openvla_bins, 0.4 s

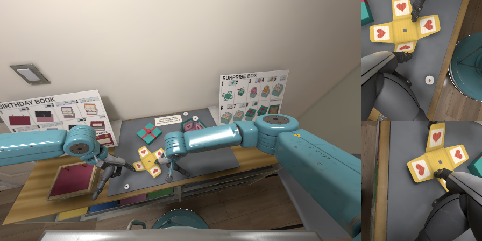R -29 218 541, 39 71 59, -79 -7 61, 96, tips 17 -31 114, 27 144 96, 5 41 64. L -250 243 457, -10 99 11, -35 7 -93, 96, tips 17 30 115, 27 -140 102, 5 -40 64. Base. Head 0 50. Camera 594, 0 -64 -77

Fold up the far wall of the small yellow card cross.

128 128 128 128 128 128 254 128 128 128 127 127 130 128 128 128 145 113 131 128 128 128 254 128 128 128 126 128 129 128 128 128 128 128 128 128 128
